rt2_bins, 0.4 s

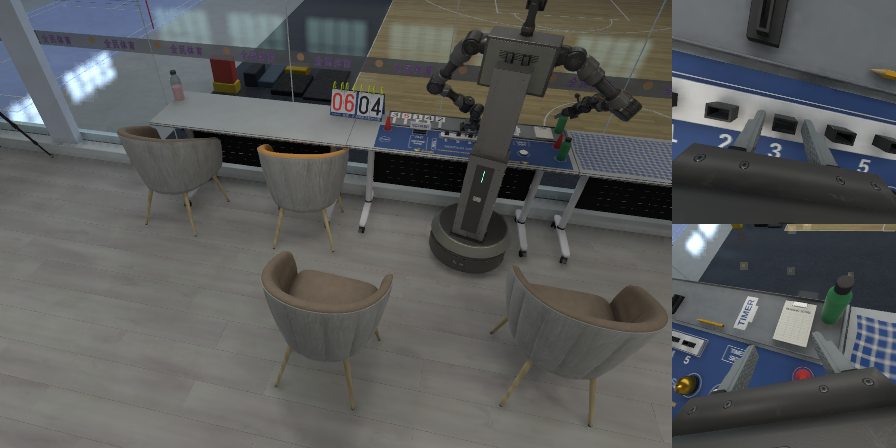R 419 -312 961, 53 47 -71, 67 -75 0, 76. L 243 187 783, 25 7 -97, 26 -97 0, 51. Base. Camera -2431 -204 2269, 66 35 -67, 47 -88 0

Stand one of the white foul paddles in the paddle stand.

0 128 128 128 128 128 128 78 130 131 138 128 128 126 137 128 128 128
